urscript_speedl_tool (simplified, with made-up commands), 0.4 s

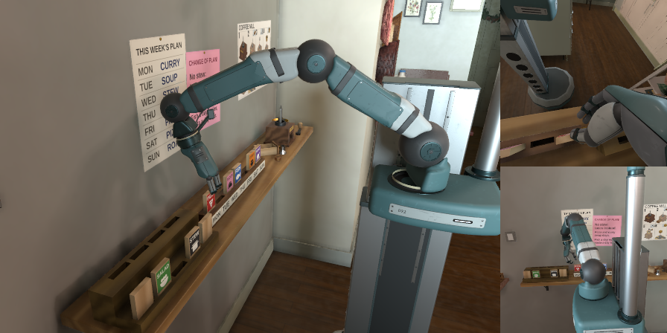R -106 459 969, 6 84 54, 47 45 -76, 22, tips 15 28 125, 21 65 125, 4 65 125. Base. Camera 607, 0 39 92, 100 0 0

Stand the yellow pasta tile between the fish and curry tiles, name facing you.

speedl(in_tool([0.000, 0.000, 0.000, 0.00, 0.00, 0.00]), a=5)
rq_move(195)
set_thumb([0.000, 0.000, 0.000])
set_index([0.000, 0.000, 0.000])
set_middle([0.000, 0.000, 0.000])
set_base([0.167, 0.000, 0.001])
